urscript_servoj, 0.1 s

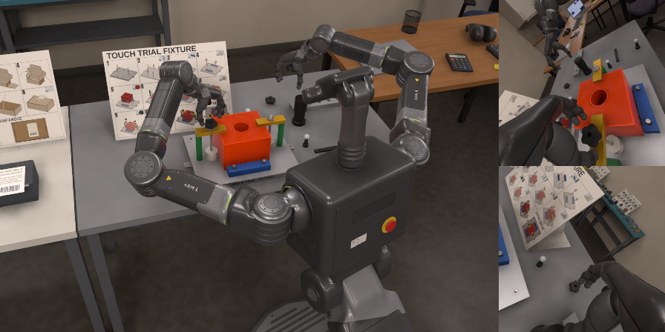R joints 121 49 -102 85 93 -61 19, 620 -252 155, -1 0 -100, 95 32 -1, 66, tips 15 4 125, 23 85 126, 6 86 125, -10 40 66, -22 39 59. L joints 100 37 -65 85 106 -82 -28, 541 113 181, 1 0 -100, -21 98 -1, 51, tips 18 -14 124, 24 -80 126, 5 -79 126, -10 -42 59, -22 -40 53. Torso joints 187. Base. Camera -542 699 1084, 61 -42 -67, -54 -84 4
servoj([2.1079, 0.8571, -1.7859, 1.4890, 1.6175, -1.0571, 0.3318]) # right
rq_move(80) # right
set_thumb([0.015, 0.004, 0.125]) # right
set_index([0.023, 0.085, 0.126]) # right
set_middle([0.006, 0.086, 0.125]) # right
set_ring([-0.010, 0.040, 0.066]) # right
set_little([-0.022, 0.039, 0.059]) # right
servoj([1.7390, 0.6487, -1.1379, 1.4773, 1.8446, -1.4282, -0.4880]) # left
rq_move(120) # left
set_thumb([0.018, -0.014, 0.124]) # left
set_index([0.024, -0.080, 0.126]) # left
set_middle([0.005, -0.079, 0.126]) # left
set_ring([-0.010, -0.042, 0.059]) # left
set_little([-0.022, -0.040, 0.053]) # left
set_torso([0.187])
set_base([0.000, 0.000, 0.0000])

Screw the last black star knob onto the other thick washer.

servoj([1.9727, 0.7063, -1.7098, 1.1473, 1.7385, -1.0202, -0.0173]) # right
rq_move(93) # right
set_thumb([0.015, 0.007, 0.125]) # right
set_index([0.023, 0.084, 0.126]) # right
set_middle([0.006, 0.085, 0.125]) # right
set_little([-0.022, 0.039, 0.060]) # right
servoj([1.7711, 0.6952, -1.1298, 1.5354, 1.8218, -1.4261, -0.3619]) # left
rq_move(109) # left
set_thumb([0.016, -0.012, 0.124]) # left
set_index([0.024, -0.082, 0.126]) # left
set_middle([0.006, -0.081, 0.126]) # left
set_ring([-0.010, -0.042, 0.063]) # left
set_little([-0.021, -0.039, 0.056]) # left
